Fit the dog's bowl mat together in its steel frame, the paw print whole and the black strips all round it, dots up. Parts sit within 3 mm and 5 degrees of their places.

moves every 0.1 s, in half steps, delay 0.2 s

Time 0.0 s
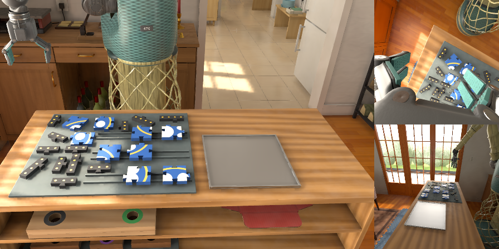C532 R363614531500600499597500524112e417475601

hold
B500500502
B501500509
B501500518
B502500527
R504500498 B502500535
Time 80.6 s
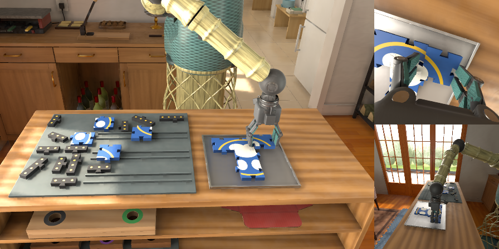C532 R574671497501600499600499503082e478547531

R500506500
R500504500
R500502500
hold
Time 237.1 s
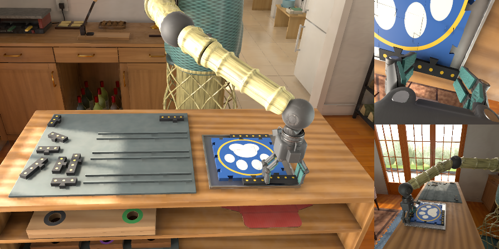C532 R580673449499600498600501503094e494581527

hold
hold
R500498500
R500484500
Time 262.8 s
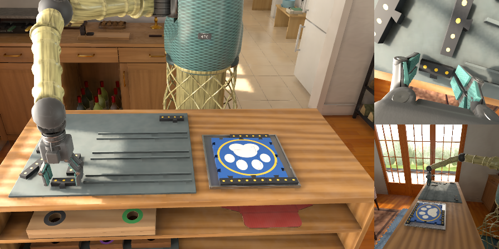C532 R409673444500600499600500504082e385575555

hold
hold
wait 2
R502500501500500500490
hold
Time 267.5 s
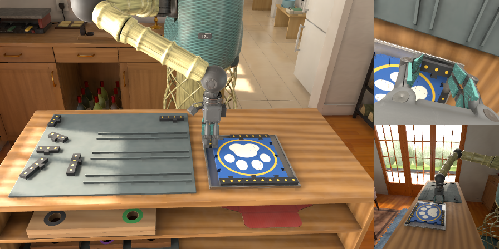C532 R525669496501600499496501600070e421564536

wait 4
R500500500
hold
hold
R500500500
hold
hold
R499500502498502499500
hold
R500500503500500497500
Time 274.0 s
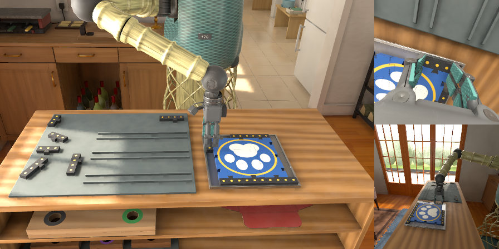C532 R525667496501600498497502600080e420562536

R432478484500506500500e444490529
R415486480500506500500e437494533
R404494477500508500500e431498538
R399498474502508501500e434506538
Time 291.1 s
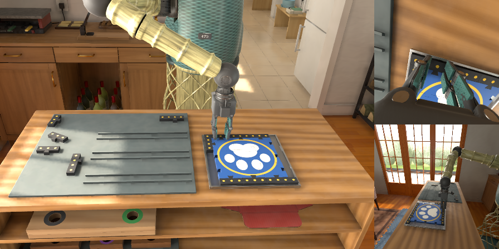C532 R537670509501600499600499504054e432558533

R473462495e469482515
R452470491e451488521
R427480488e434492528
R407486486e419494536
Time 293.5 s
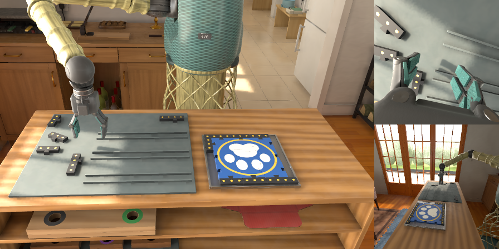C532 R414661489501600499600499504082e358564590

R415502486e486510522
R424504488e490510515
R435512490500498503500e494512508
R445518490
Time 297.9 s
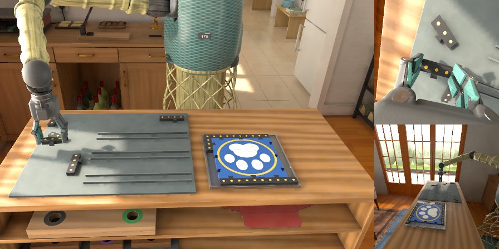C532 R392661484500600499598500520070e356566593

R608498497501472498500e527488460
R609500495501472498500e532488453
R610498494500470500500e536492449
R610498494498470499500
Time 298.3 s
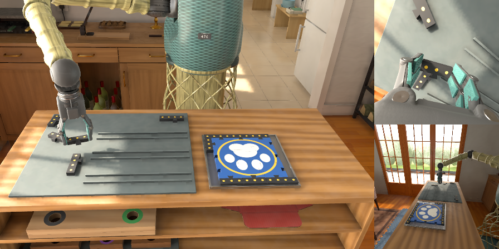C532 R416661483500600499591500541070e362564584

R609498495498470499500
R608498497501470498500e544490448
R607498494501470498500e544498448
R607500494500472500500e548498446
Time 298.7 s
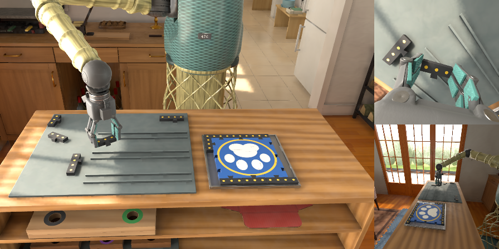C532 R440660482500600499579501561070e371561572

R607500494500472500500e554492446
R609498495498470499500e558492447
R610498497498470499500e561496447
R608498497500472500500e562500448
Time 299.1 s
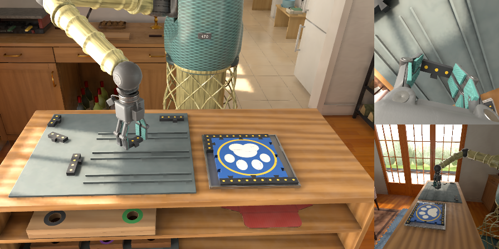C532 R464660481500600499563501577070e384560560

R607498494500470500500e568498448
R606498493498470499500e567500452
R606500496500472497500e569504453
R603500496501472498500e569506456
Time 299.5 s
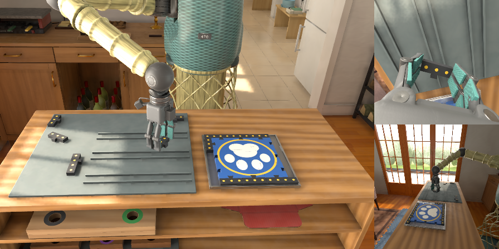C532 R487660479500600499544501590070e398560548

R596500495500470500500e568506460
R588504496498470499500e563506467
R578508498498470499500e556510471
R566514496498470499500e550514475
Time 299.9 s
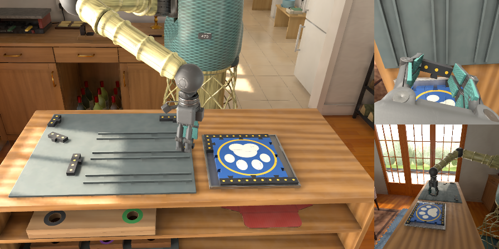C532 R509661479501600499523500597070e414561539

R555522497500472500500e546520476
R544526498500476500500e537520481
R534526500498480499500e529522485
R524520499498488499500
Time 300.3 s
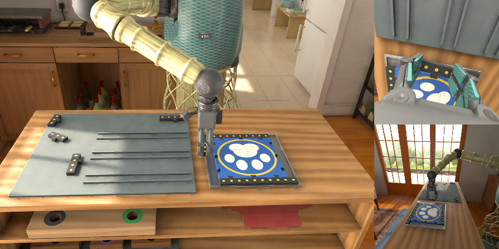C532 R522665478500600500502500600070e424565534

R514514499
R506508500500498500500
R503504500
hold
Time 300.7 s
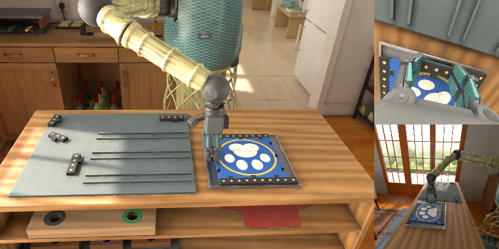C532 R525669478501600499496501600070e427567533

hold
hold
hold
hold
hold
R500500500
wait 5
R499502502
R499504502498500499500
R500506500
R500508500
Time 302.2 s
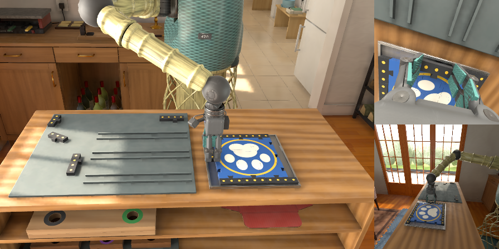C532 R525669478501600499496501600070e427567533

R500508500
R502506501
R500506500
R500506500
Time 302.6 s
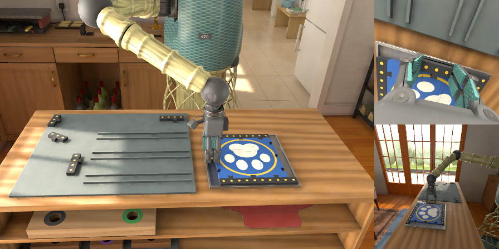C532 R525671478502600498496502600070e427568533

R500506500
R500508500
hold
hold
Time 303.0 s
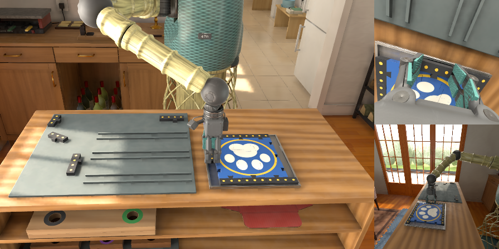C532 R525671478502600499496502600070e427568533

R501502498
R501500498502500501512
hold
hold
hold
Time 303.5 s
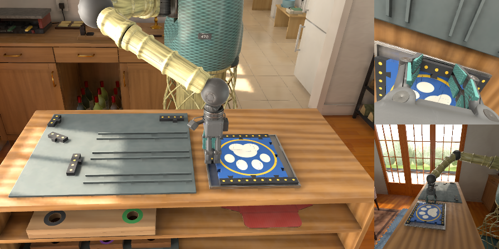C532 R525671477502600499495501600082e427568532

R500496503
R502488501
R500482500e496496502
R502484501
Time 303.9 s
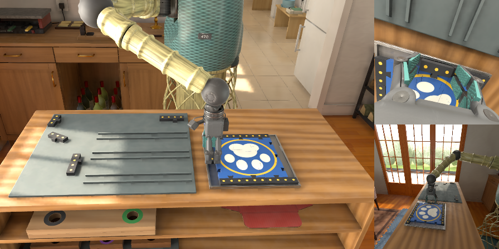C532 R525670478501600499496501600082e427567533

R504492501
R506496500499500502500
hold
hold
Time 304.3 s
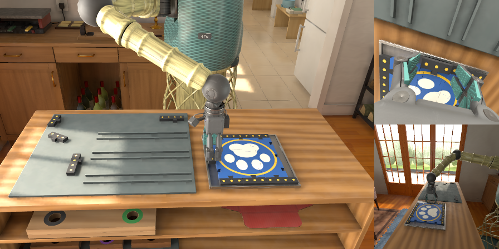C532 R526668478501600499496501600082e427567533

R499500502500500500460
R500500500500500500460
R500500500500500500460
R500500500500500500460
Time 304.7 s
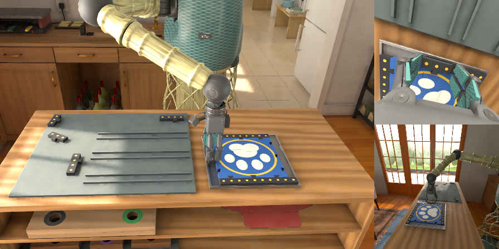C532 R526668478501600499496501600054e428567533

R500500500500500500477
hold
R502500501
R502502501
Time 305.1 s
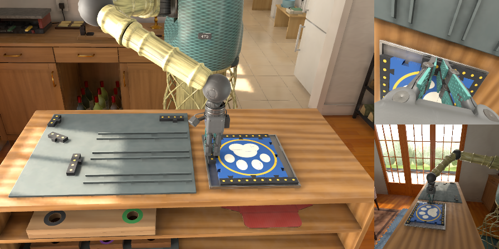C532 R526668478501600499496501600013e428567533

R503506500
R503512500
R502514501
R502514501
R502518501
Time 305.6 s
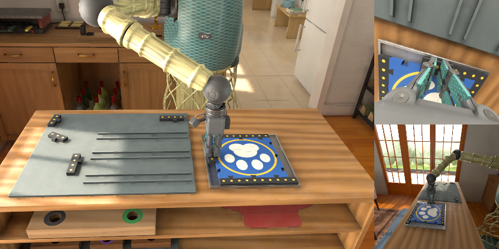C532 R526670478501600499496501600013e428567532

R502520501
R502518501
hold
Re498512499
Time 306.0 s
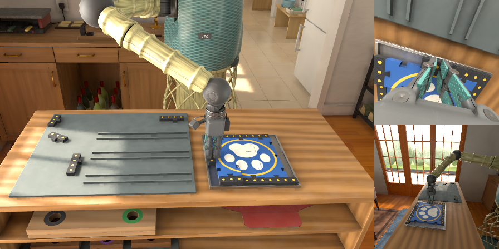C532 R526672478501600498496502600013e429568532

hold
hold
R500506500
R500500500500500500540
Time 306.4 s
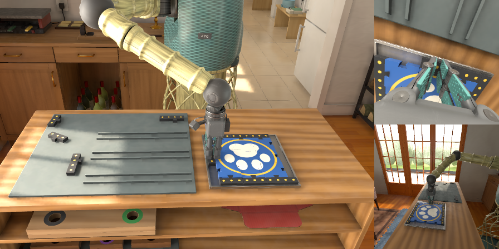C532 R526672478501600499496501600013e428569532

R500490500500500500540
R499480502500500500540
R497466500500500500540
R493460499500500500540e488480508
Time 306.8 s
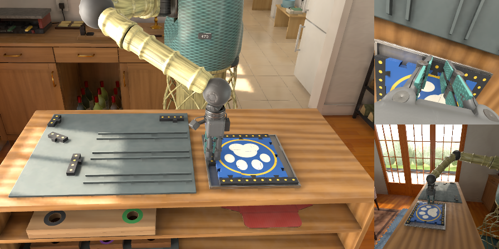C532 R526670478501600499496501600052e428568532

R476464498500500500540e474486512
R451470495500500500524e459488518
R427478493e441488526
R410488492e436492529
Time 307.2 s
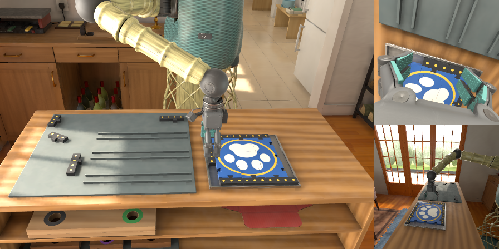C532 R520662477501600499496501600109e422564535

R398496490e429498534
R395498487e431502535
R396500490e431504538
R396500490e436504538
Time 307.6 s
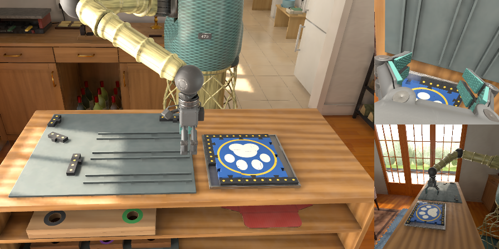C532 R499660475501600499496501600109e407563543

R396500490e437504541
R397500489e442502540
R396500490e445506540
R396500490e447506541
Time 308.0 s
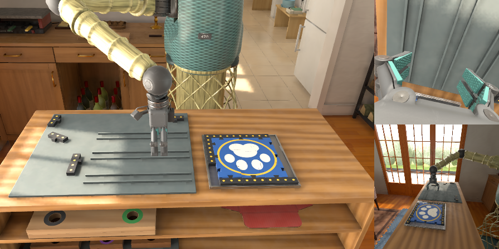C532 R475660472501600499496501600109e393564552

R397500489e452508538
R397500489e455510538
R398500490e458510537
R400500488499498502500e462508536
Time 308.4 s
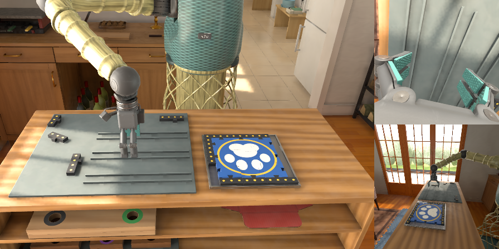C532 R452660470501600499496501600109e381566561

R403500488e467506532
R408500490e470506532
R416502491e474508528
R426508492e479510522
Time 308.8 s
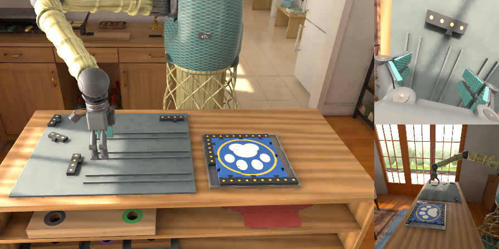C532 R430661468501600498495502600109e373567568

R437518494e486512514
R447526494e489516509
R459528496e493514505
R469526497e496514502
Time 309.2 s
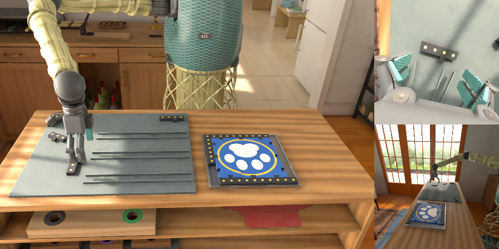C532 R415664466501600499495501600109e370570572

R480520499e497512500
R487514500e500508497
R493508499e500502500
R500504500e500502500
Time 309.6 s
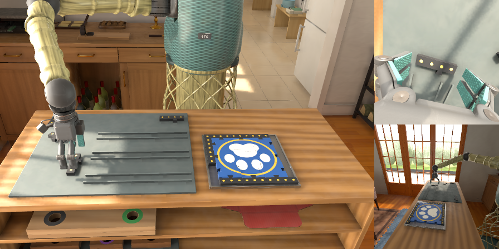C532 R410669465501600499495501600109e369573572

Re500500500
hold
hold
hold
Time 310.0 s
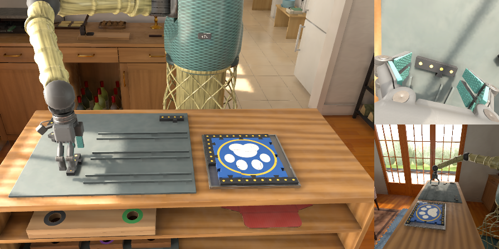C532 R410670465500600498495502600109e369573572

hold
R500500500
R500504500
R503508500500500503500
R503510500
R503512500
R500514500
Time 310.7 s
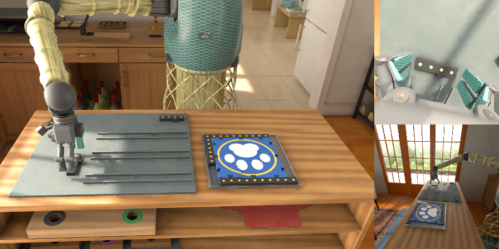C532 R410671465499600498495501600109e370573571

R500512500
R502508501
R502504501
hold
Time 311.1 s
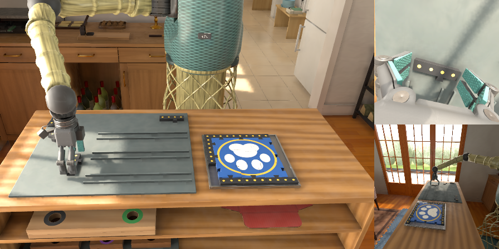C532 R410674465499600498495502600109e370574571

R502500501500500500480
hold
hold
hold
hold
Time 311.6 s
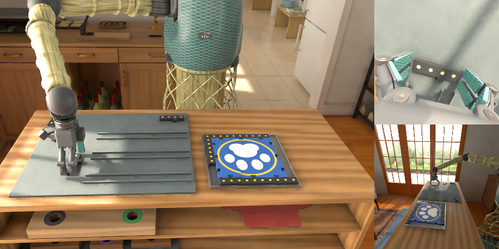C532 R410675465499600498495502600109e370574571

hold
hold
hold
hold
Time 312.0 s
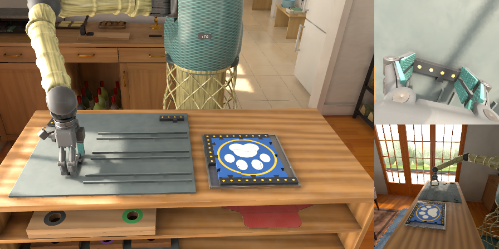C532 R410674465499600498495502600095e370574571

hold
R502490501
R502476501500500500490e496496505
R503460500e494488510
R510450498e498484506
R528452498
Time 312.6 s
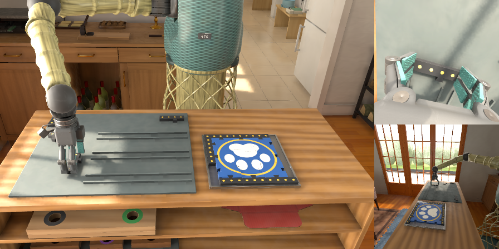C532 R410671465499600498495501600095e369573572

R549462497
R573472494
R590482493e533490465
R601492492e538498459
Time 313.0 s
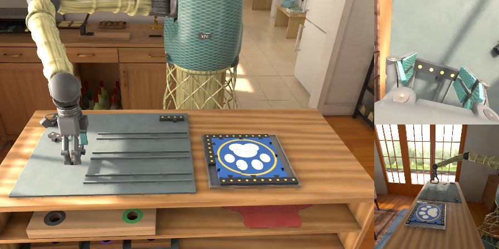C532 R417662465499600498495502600094e372568570

R606498493e542496457
R606500493e548490456
R607498491e552492455
R607496491e554494454
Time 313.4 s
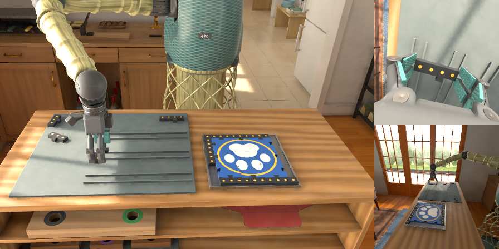C532 R440661463499600498495501600094e381567560

R607498491e557494454
R604500492e553502459
R604498492
R606498493
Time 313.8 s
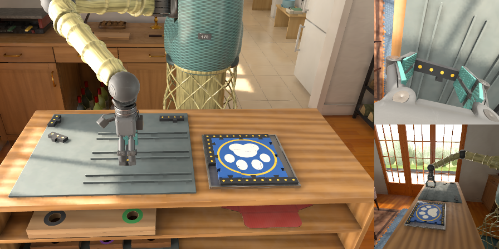C532 R463660461499600499495501600094e394566550

R606498493e565500461
R606500493500500497500e568504460
R601500492e568504463
R599498492e568504466
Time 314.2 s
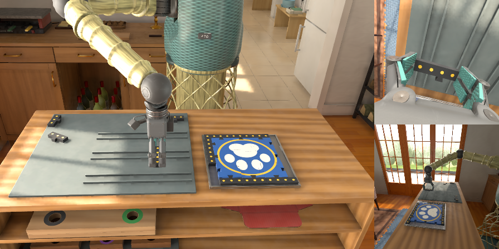C532 R487660459500600499495501600094e409566541

R595500494e570506467
R587502493e566506472
R578508495e560510475
R565520495500502500500e550516482
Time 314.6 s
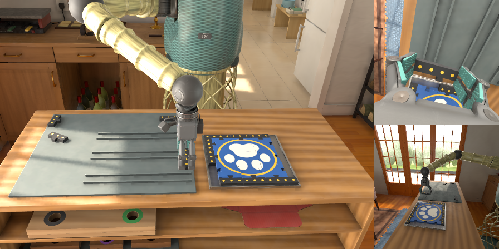C532 R508660457500600499495501600094e424567534

R554528496e541520485
R542530497
R533528499498500499500
R521524500
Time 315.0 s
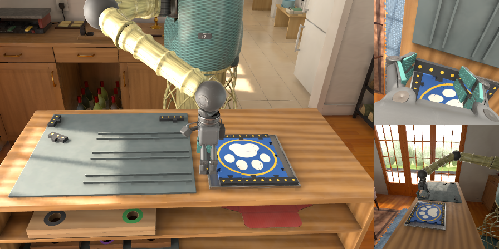C532 R522665456500600499496501600094e435571530

R514518499
R508508499
R503502500
R500500500
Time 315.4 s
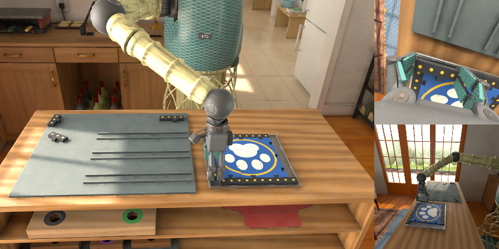C532 R526670456501600499496501600094e438573529

hold
hold
R500500500
R502502501503498500500
R502508501
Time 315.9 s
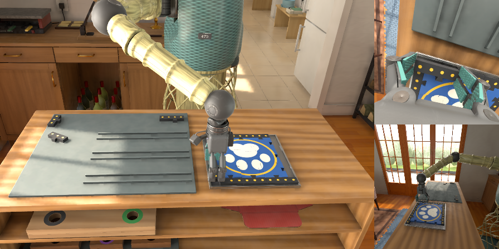C532 R526670456501600499496501600094e438573529

R500512500
R500512500
R502508501
R500506500
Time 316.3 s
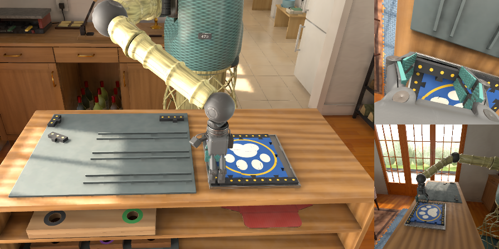C532 R526672456501600500495500600094e439574528

R500506500
R500508500
hold
hold
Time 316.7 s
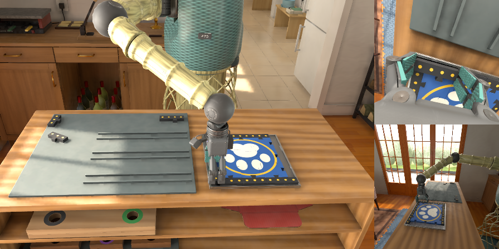C532 R526673456501600500495500600094e439575528

R500502500
R500500500499500502513
hold
hold
hold
